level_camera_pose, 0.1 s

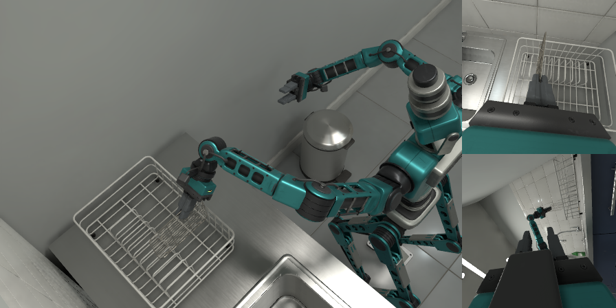R 97 1361 1083, -64 -36 -68, -11 92 -38, 34. L -216 1205 562, -46 71 -54, -70 8 71, 5. Camera 1462, -6 85 53, 100 7 0
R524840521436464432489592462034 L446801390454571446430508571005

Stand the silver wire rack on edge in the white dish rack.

L443804385453570446430508571000
